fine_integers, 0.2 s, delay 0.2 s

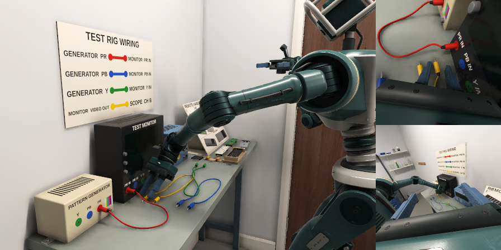R 380 -169 466, 28 96 -7, 96 -28 0, 110. L 499 496 21, 7 66 -75, 99 -11 0, 33. Base. Camera -154 1065 427, 63 -75 -19, -77 -64 1
37994,-16899,46611,-14705,-11096,-13738,11000,49929,49551,2148,-19087,-17171,-7202,3305,0,0,0

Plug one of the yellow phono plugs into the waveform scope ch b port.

38023,-16910,46577,-14702,-11094,-13738,11000,49938,49613,1712,-19084,-17195,-7160,3304,19,8,-5
